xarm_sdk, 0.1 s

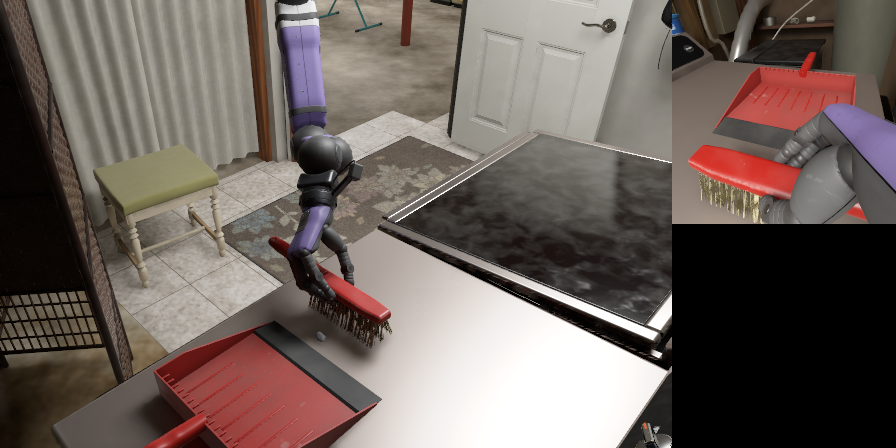R 639 155 58, 43 53 -73, 78 -63 0, 31, tips 15 22 122, 21 68 123, 4 68 123, -13 63 119, -27 67 108. Base. Camera 1339 222 669, -82 -8 -57, -9 100 0
arm.set_servo_cartesian([638.9, 155.4, 58.3, -179.9, -42.9, 51.2])
arm.set_gripper_position(285)
arm.move_thumb(15.1, 22.0, 121.9)
arm.move_index(20.7, 68.2, 122.8)
arm.move_middle(3.8, 68.2, 123.0)
arm.move_ring(-12.8, 62.8, 119.3)
arm.move_little(-27.3, 66.6, 107.7)
base.move(0.0, 0.0, 0.0)

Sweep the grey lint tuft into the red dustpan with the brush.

arm.set_servo_cartesian([661.3, 136.7, 55.3, -179.0, -43.0, 52.5])
arm.set_gripper_position(149)
arm.move_thumb(16.4, 38.2, 117.8)
arm.move_index(20.3, 58.2, 121.1)
arm.move_middle(4.1, 62.5, 121.4)
arm.move_ring(-12.6, 61.7, 119.1)
arm.move_little(-27.0, 67.0, 107.6)
